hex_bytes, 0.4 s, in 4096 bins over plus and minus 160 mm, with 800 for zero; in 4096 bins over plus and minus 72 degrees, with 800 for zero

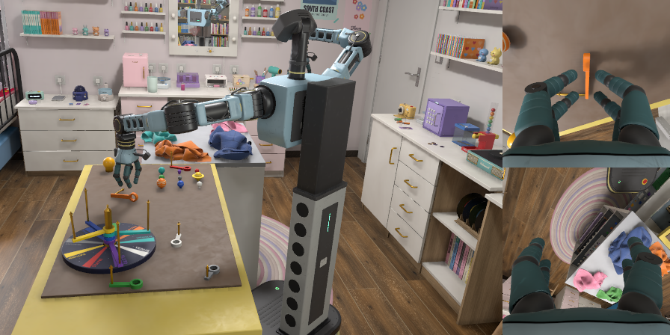R 253 395 2265, 0 100 0, -68 0 -74, 112, tips 19 -66 131, 19 66 131, -19 66 131, -19 -66 131. L -417 682 1574, 0 100 0, -30 0 -95, 24, tips 18 20 131, 19 -20 131, -19 -19 131, -19 20 131. Base. Camera 766, 2 36 93, 100 -5 0

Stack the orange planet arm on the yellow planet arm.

80080080080080080000080080080080080080080080080080080080080F80B86C800800800C9E800800800800800800800800800800800800800800800
